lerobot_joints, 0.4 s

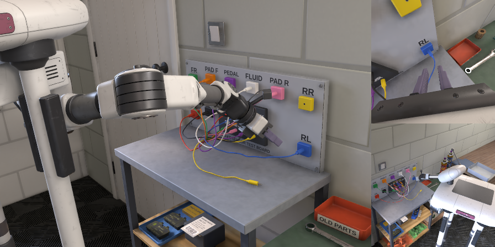R joints 103 108 -102 112 -121 48 71, 659 -451 127, 52 -47 -71, -68 -74 0, 24. Torso joints 593. Camera -344 -784 572, 79 51 -34, 52 -85 -7
{"j1.pos": 103.0, "j2.pos": 108.0, "j3.pos": -102.1, "j4.pos": 112.2, "j5.pos": -121.4, "j6.pos": 48.4, "j7.pos": 71.1, "grip.pos": 22, "t1.pos": 592.9}

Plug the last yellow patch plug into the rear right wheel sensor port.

{"j1.pos": 99.9, "j2.pos": 108.1, "j3.pos": -101.3, "j4.pos": 120.9, "j5.pos": -127.5, "j6.pos": 68.9, "j7.pos": 95.8, "grip.pos": 22, "t1.pos": 592.8}
